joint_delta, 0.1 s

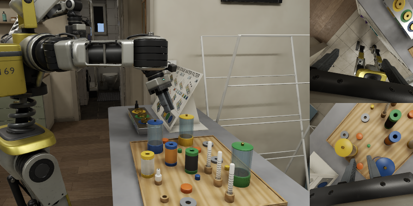R joints 97 73 -101 125 -113 98 122, 378 -371 163, 15 -40 -91, -94 -34 0, 28. L joints 135 50 -100 117 127 -99 68, 320 180 361, 0 0 -100, 0 -100 0, 110. Torso joints 476. Base. Camera -294 -958 414, 69 68 -25, 70 -71 0

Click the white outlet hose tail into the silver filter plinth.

R494572506519512518540500
